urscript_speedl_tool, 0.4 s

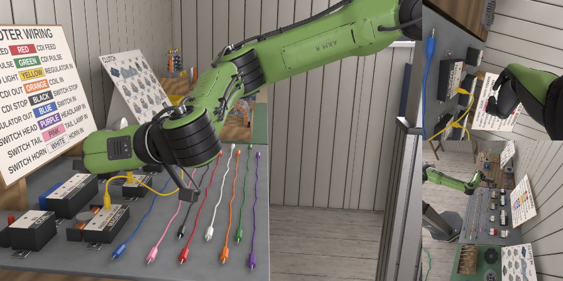R -185 230 654, -32 37 87, -94 -3 -33, 7, tips 17 31 107, 18 63 108, 6 43 74, -10 40 66. Base. Camera 358, 0 28 96, 100 0 0

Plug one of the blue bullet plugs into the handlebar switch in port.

speedl(in_tool([-0.033, -0.005, -0.011, -0.09, -0.15, -0.05]), a=5)
rq_move(237)
set_thumb([0.000, 0.000, 0.000])
set_index([0.000, 0.000, 0.000])
set_middle([0.000, 0.000, 0.000])
set_ring([0.000, 0.000, 0.000])
set_base([0.000, 0.000, 0.000])
